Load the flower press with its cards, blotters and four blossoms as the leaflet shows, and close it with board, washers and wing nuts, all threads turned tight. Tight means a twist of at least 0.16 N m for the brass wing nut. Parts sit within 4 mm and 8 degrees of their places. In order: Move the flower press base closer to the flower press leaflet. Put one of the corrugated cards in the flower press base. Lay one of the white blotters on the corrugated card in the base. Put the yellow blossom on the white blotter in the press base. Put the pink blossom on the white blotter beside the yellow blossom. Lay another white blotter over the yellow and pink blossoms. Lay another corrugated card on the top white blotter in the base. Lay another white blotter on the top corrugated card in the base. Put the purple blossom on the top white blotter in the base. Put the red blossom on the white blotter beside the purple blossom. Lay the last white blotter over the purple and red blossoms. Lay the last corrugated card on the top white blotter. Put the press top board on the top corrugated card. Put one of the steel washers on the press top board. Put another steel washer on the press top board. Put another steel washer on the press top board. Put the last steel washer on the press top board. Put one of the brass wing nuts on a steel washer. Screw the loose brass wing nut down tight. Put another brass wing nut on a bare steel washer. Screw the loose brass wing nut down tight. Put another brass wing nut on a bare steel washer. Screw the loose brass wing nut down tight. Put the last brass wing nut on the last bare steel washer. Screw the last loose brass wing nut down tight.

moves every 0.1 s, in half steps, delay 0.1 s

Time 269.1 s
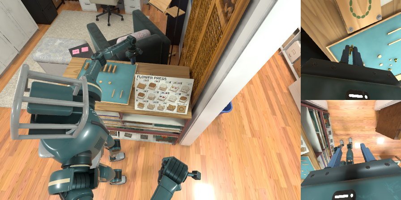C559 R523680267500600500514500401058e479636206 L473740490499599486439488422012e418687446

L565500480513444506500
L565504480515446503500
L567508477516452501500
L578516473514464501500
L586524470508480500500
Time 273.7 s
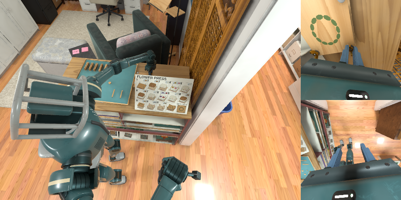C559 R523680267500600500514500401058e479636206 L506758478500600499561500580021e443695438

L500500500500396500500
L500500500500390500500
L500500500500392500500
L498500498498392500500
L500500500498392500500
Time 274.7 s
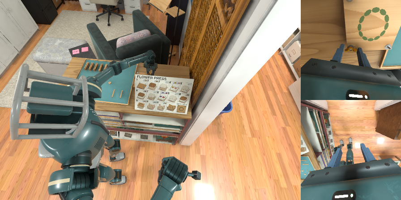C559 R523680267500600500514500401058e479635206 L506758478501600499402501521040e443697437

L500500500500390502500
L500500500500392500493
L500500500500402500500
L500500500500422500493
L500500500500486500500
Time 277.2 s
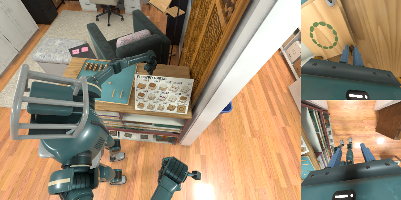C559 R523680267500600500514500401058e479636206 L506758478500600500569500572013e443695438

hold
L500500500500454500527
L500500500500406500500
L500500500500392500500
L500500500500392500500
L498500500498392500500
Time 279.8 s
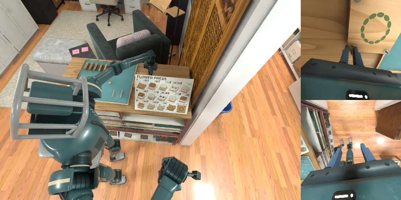C559 R523680267500600500514500401058e479636206 L507758478500600500412500547013e443697437

L500500500500608500500
L500500500500608500500
L500500500500610500500
L500500500500608498500
L500498500500608498500
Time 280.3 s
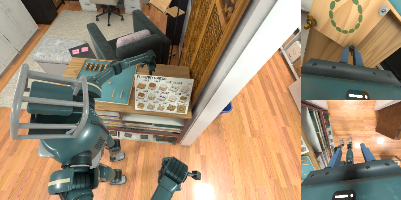C559 R523680267500600500514500401058e479636206 L507758478500600499497501600013e443696438

L498498500502608500500e495490507
L500500500502594500527
L500500500500516500500
L500500500500434500500
L500500500500398500500
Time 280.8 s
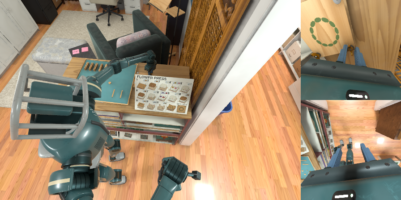C559 R523680267500600500514500401058e479636206 L506758478500600500549500587032e443695438

L500500500500392500500
L498500500498392500500
L500500500498392500500
L500500500500392502500
L500500498500390500500e498500502
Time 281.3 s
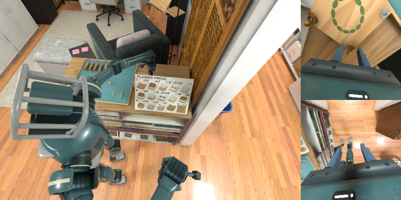C559 R523680267500600500514500401058e479636206 L506758478500600500442500581040e443697437

L500500500500390500500
L500500500500392500500
L502500500500394500500
L500500500498392500500
L498500500498390500500
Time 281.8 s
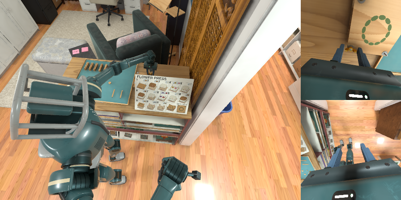C559 R523680267500600500514500401058e479636206 L507758478500600500400500500040e443698437

L500500500500394500493
L500500500500402500500
L500500500500416500500
L500500500500450500493
hold
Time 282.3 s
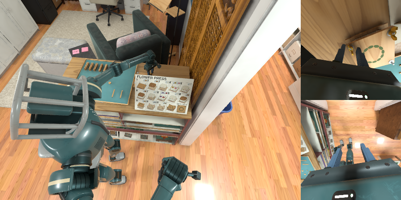C559 R523680267500600500514500401058e479636206 L506758478501600500437500422029e444699436

L500500500500498500493
hold
L500500500500500500495
hold
hold
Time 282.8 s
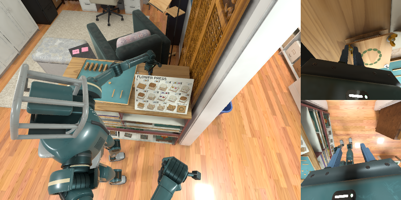C559 R523680267500600500514500401058e479636206 L506758478501600499440500420015e444699436

L500500500500538500500e499492504
L500500500500576500500
L500500500502594500500
L500500500502604500500
L500500500500608500500
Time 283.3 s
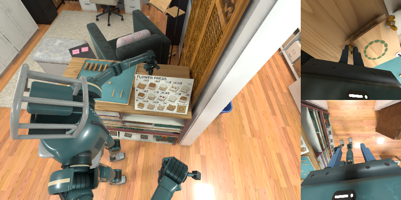C559 R523680267500600500514500401058e479636206 L506758478501600500406501466015e443698437

L500500500500608500500
L500500500500608500500
L500500500500610500500
L500500500500608500500
L500500500500608500500
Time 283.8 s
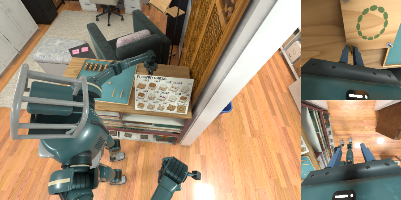C559 R523680267500600500514500401058e479636206 L507758478501600500424501564015e443697437

L500500500502608500500e497490507
L500500500502608500500
L500500500500608500500
L498500500500610500500
L498500500500610500500
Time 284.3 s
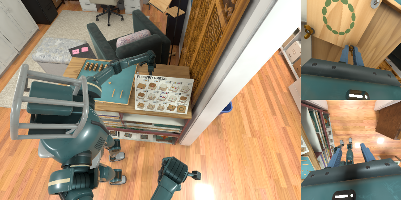C559 R523680267500600500514500401058e479636206 L507758478500600500517500599015e443695438

L498500500500594500525
L500500500500516500500
L500500500500434500500
L500500500500398500500
L500500500500390502500
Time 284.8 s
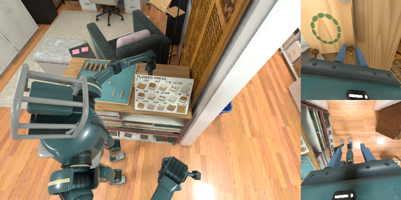C559 R523680267500600500514500401058e479636206 L506758478501600500531500595038e443696438

L500500498500390500500e502502502
L500500500500392500500
L500500500500392500500
L502502500500392500500
L502500500500390500500
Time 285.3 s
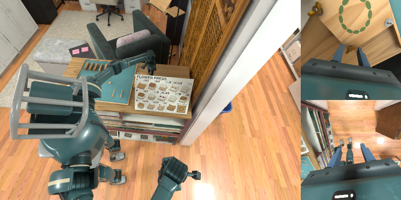C559 R523680267500600500514500401058e479635206 L506758478500600500433500575040e443697437

L500500500498390500500e500498500
L498500500498392500500
L498498500500392500500
L500500500500392500500
L500500500500394500493
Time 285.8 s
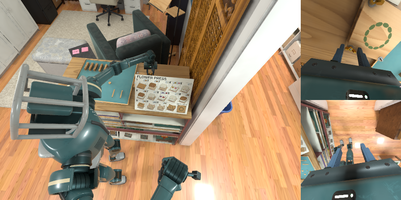C559 R523680267500600500514500401058e479636206 L506758478500600500402500480040e443698437

L500500500500402500500
L500500500500422500493
L500500500500486500493
L500500500500554500493
L500500500500590500493
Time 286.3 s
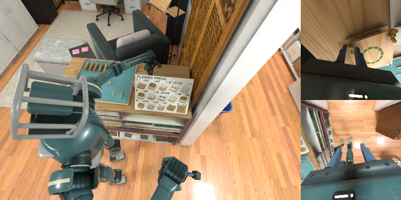C559 R523680267500600500514500401058e479636206 L506758478500600500425500434022e443698436

L500500500500604500493
L500500500500608500493
L500500500500608500500
L500500500500608500500
L500500500500608500500e497488505
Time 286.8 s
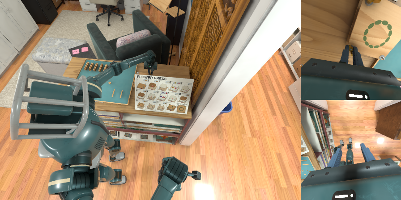C559 R523680267500600500514500401058e479636206 L506758478500600500407500537013e443697437

L500500500500610500500
L500500500500610500500
L500500500500610500500
L500500500502608500500
L500500500502608500500
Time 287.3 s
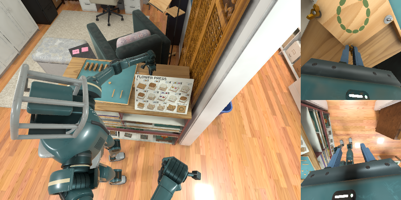C559 R523680267500600500514500401058e479636206 L507758478500600500476500597013e443696438

L500500500500608500500
L500500500500610500500
L498500500500600500500
L498500500500562500500
hold
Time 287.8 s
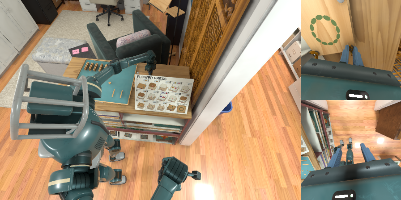C559 R523680267500600500514500401058e479636206 L506758478500600500566500575013e443695438

L500500500
L500500500500500500500
L500500500500500500503
L500500500500492500527
L500500500500454500500
L500500500500414500500
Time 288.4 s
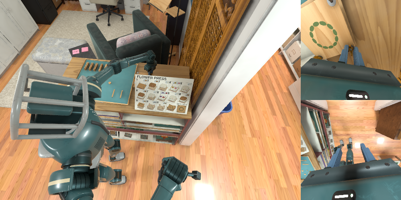C559 R523680267500600500514500401058e479636206 L506758478500600500563500578026e443695438

L500500500500396500500e498498500
L500500500498392500500
L500498500498392500500
L500500498500392500500
L500500500500392500500
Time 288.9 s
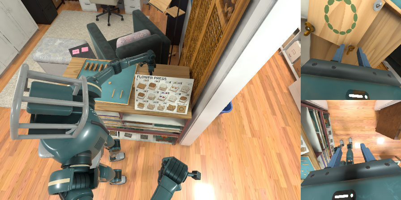C559 R523680267500600500514500401058e479635206 L506758478500600500469501595040e443696438

L500500502500390500500
L500500500500390500500
L500502498498392500500
L500500498498392500500
L500500500500392502500e502500500
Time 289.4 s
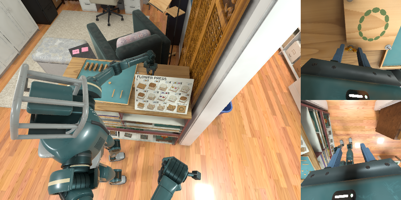C559 R523680267500600500514500401058e479635206 L506758477500600499402501521040e443698437

L500500502500392500500
L500500502500394500493
L500500500500402500500
L500500500500422500500
L500500498500488500493
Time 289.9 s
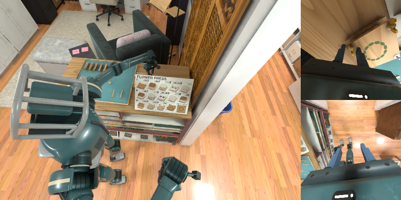C559 R523680267500600500514500401058e479636206 L506758478500600500428500431033e444699436

L500500498500554500500
L500500500500590500493
L500500502500602500500
L500500500500608500493
L500500500500610500500
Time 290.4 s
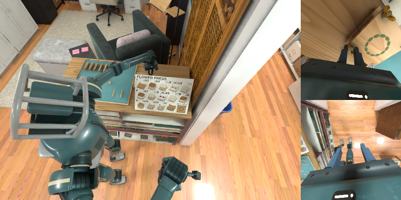C559 R523680267500600500514500401058e479636206 L506758478500600500401500486015e443698437

L500500500500610500500e497488505
L500500500500608500500
L500500500500608500500
L500500500500610500500
L500500500500608500503
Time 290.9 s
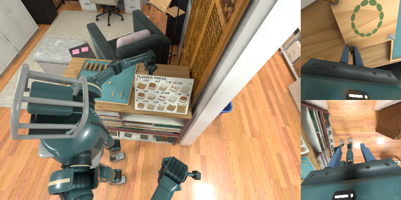C559 R523680267500600500514500401058e479636206 L507758478500600500438500579013e443696438

L500500500500608500500
L500500500500610500500
L500500500500610498497
L500500500500608498500
L498500500502592500524
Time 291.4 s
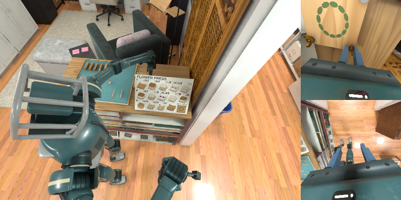C559 R523680267500600500514500401058e479636206 L507758478501600499537500593014e443695438

L498500500502516500500
L500500500500434500500
L500500500498398500500e504498499
L500500500498392500500
L500498502500392502500
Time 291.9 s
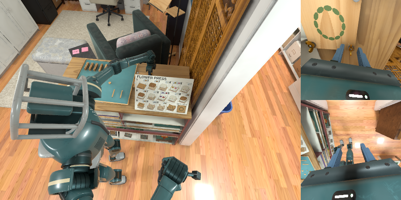C559 R523680267500600500514500401058e479635206 L506758478501600500510500599040e443695438

L500500500500392502500
L500500500500390500500
L500502498500390500500
L500500498500390500500
L500500500500392500500e500500500
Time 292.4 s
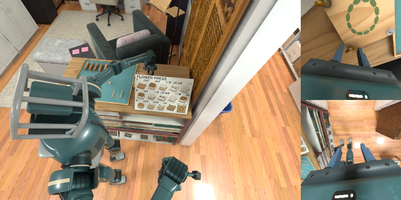C559 R523680267500600500514500401058e479635206 L506758478500600500419500558040e443697437

L500500500500394500500
L500500502500392500500
L500500500500390500500
L500500500500394500493
L500500500500402500500
